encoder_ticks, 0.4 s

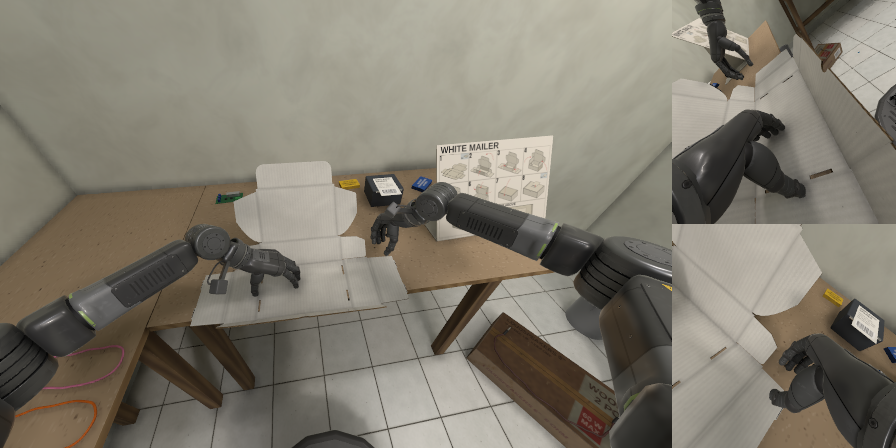R joints 77 51 -82 87 79 -51 25, 563 -233 836, -17 19 -97, 96 26 -12, 39, tips 15 19 125, 21 74 126, 4 73 126, -12 75 122, -27 77 109. L joints 66 35 -73 86 92 -58 -43, 495 74 796, 1 -2 -100, -11 99 -2, 90, tips 15 6 124, 21 -99 125, 4 -98 125, -12 -100 121, -28 -98 106. Torso joints 254. Base. Head -10 38. Camera 113 -15 1350, 73 -13 -67, -17 -99 1
2923,2633,1117,3034,2952,1463,2335,39,15,19,125,21,74,126,4,73,126,-12,75,122,-27,77,109,2799,2445,1220,3029,3089,1384,1561,90,15,6,124,21,-99,125,4,-98,125,-12,-100,121,-28,-98,106,254,0,0,2048,1937,2478

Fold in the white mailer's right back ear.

2839,2554,1225,2833,3269,1479,1953,26,15,26,123,21,70,124,4,71,125,-12,73,122,-27,75,109,2797,2441,1214,3022,3082,1384,1565,90,16,4,125,21,-99,125,2,-103,126,-12,-100,121,-28,-99,105,253,0,0,2048,1938,2478
